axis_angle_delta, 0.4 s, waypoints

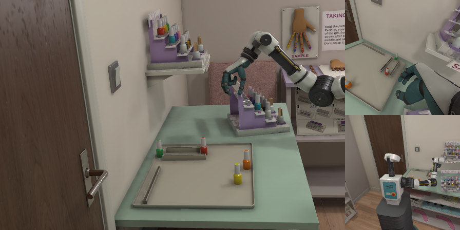R 598 -438 221, 4 33 -94, 100 -9 0, 22, tips 15 28 125, 24 65 126, 6 66 126, -10 40 66, -21 40 59. Base. Camera 832 1219 691, 1 -95 -31, -100 2 -8

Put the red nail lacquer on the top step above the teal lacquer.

position: 11.0 6.7 -8.4; rotation: 0.03 0.00 -1.00 17.4; gripper: 2.3; thumb: 0.0 0.0 0.0; index: 0.0 0.0 0.0; middle: 0.0 0.0 0.0; ring: 0.0 0.0 0.0; little: 0.0 0.0 0.0
base: 0.0 0.0 0.0
